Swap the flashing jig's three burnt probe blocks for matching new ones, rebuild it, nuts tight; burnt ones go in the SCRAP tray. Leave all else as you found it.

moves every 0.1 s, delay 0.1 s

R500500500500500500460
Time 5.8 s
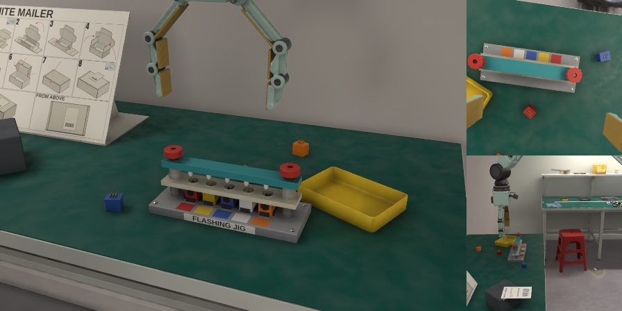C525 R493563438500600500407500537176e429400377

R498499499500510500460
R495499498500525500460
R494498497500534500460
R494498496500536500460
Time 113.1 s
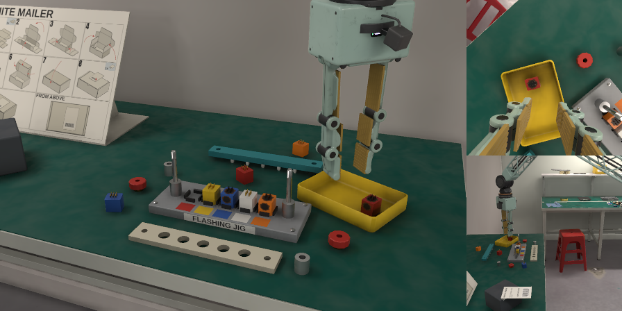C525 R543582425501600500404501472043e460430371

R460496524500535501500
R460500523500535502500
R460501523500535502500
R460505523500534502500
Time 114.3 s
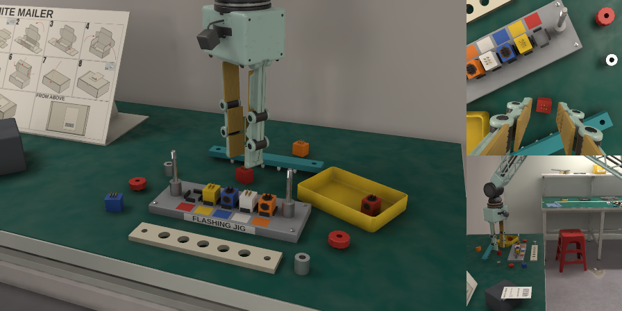C525 R505587447501600500443501582043e441423388

hold
hold
R500507500
R501513500
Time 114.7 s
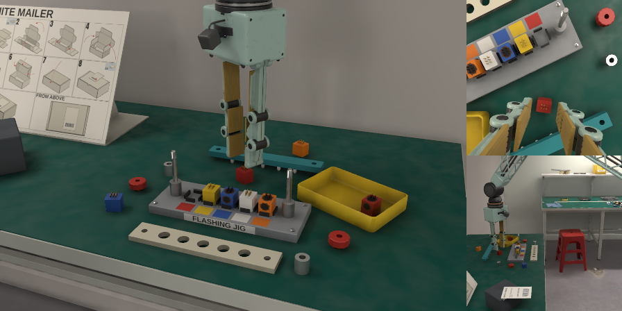C525 R505587447500600500442500582043e441423387

R501516500
R500514500
R499511500
R500508500
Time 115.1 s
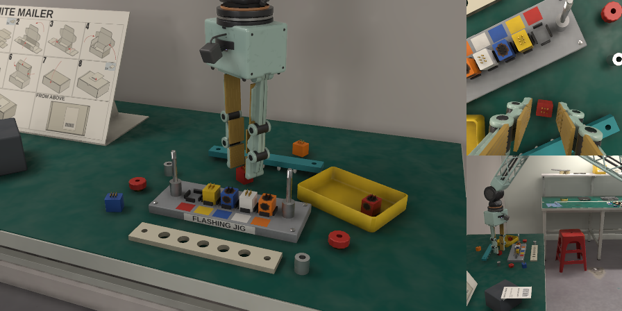C525 R505593447500600500442500582043e443427389

R500504500
hold
hold
hold
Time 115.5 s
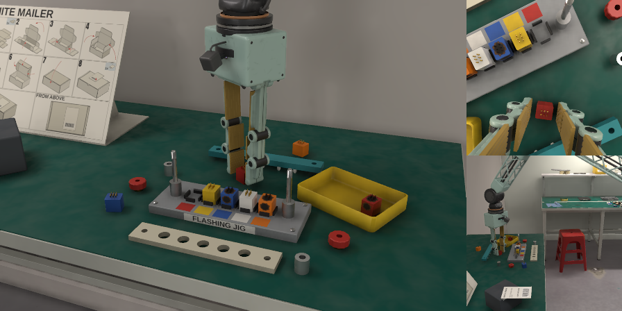C525 R505596447500600500442500582043e444428389

hold
hold
R500499500
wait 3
R500500500500500500479
hold
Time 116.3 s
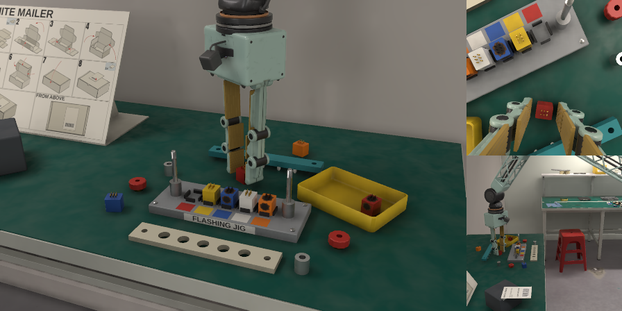C525 R505595447500600500442500582043e443428389

hold
hold
hold
R500496500
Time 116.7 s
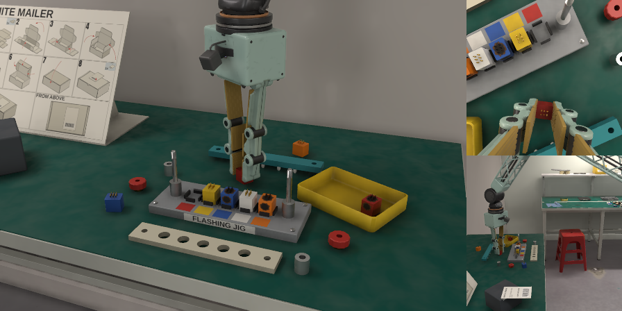C525 R505595447500600500442500582024e443428389

R499491499500502500496
R493481493500512500500
R486474486500524500500
R478471478500531501500
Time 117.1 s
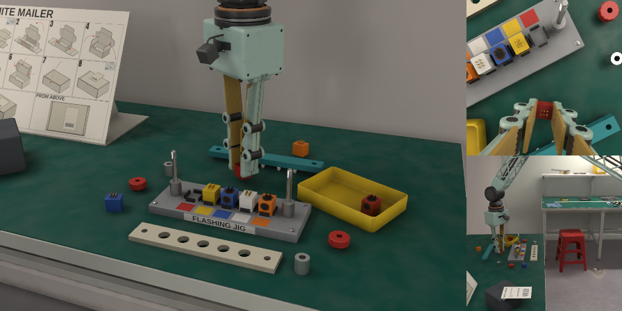C525 R504592446501600500449500586024e442424388

R473475473499534501500
R470480469499535502500
R469486469499535502500
R473500472499532502500
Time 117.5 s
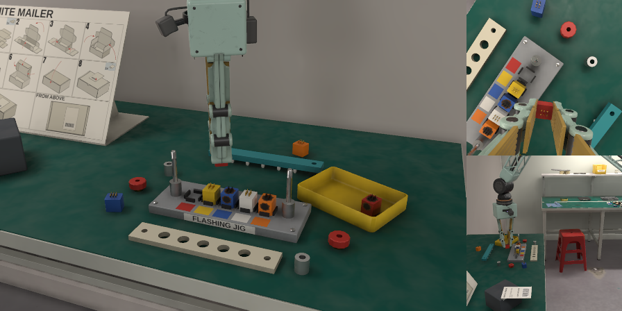C525 R493580435502600501497499600024e434408380

R479513478498528502500
R489523488498517502500
R496526497
R499518500
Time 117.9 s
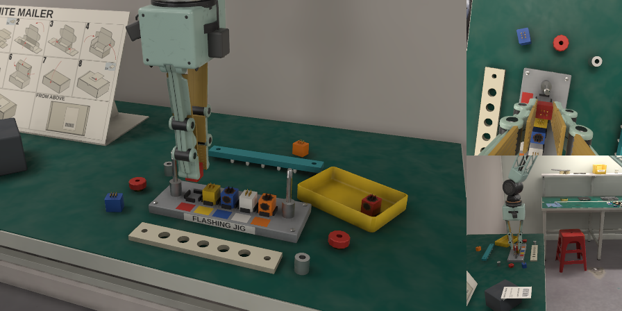C525 R484584425501600501536499593024e432404378

hold
R500499500
hold
hold
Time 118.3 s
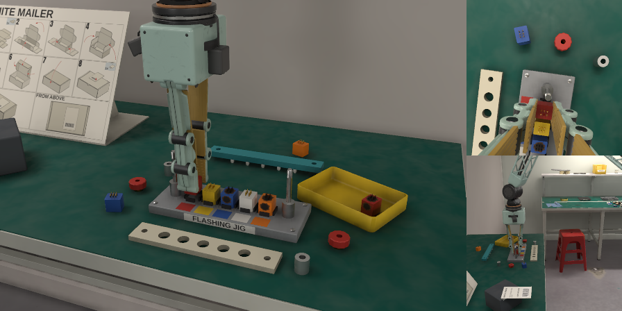C525 R483589425500600500536500593024e434407379

hold
R500502500
R500504500
R500505500
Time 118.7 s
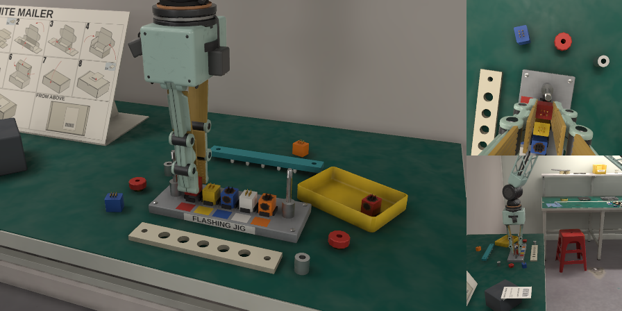C525 R483589425500600500536500593024e434407380

R500504500
R500504500
R500504500
R500502500
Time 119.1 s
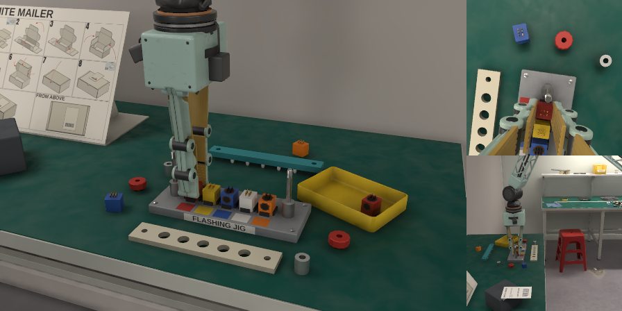C525 R483591425500600500536500593024e435409380

R500501500
hold
hold
R500501500500500500518
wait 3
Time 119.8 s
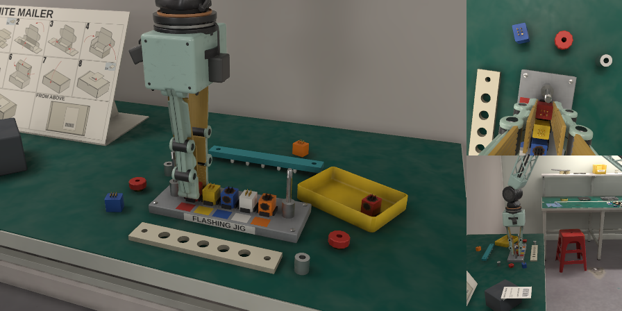C525 R483591426500600500536500593024e435409381

hold
hold
R500496500
R500490500
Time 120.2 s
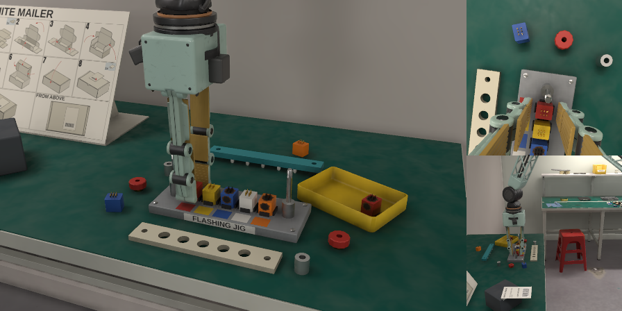C525 R483592425500600500536500593042e435409381

R506482497
R518475493
R529482489
R536500487
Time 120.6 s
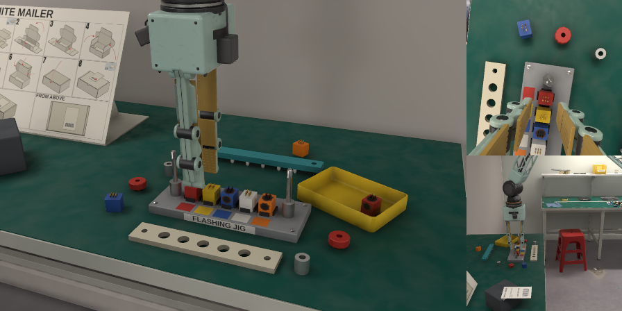C525 R488583423501600500536500593043e434405377

R530517489
R515526494
R503521499
R499511500
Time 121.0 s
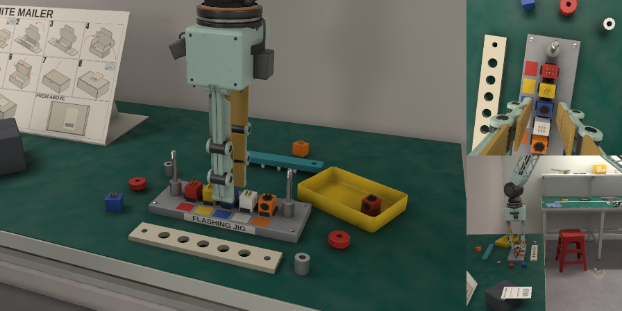C525 R498590420499600500536501593043e442411374

R499502500
hold
hold
R500500500500500500479
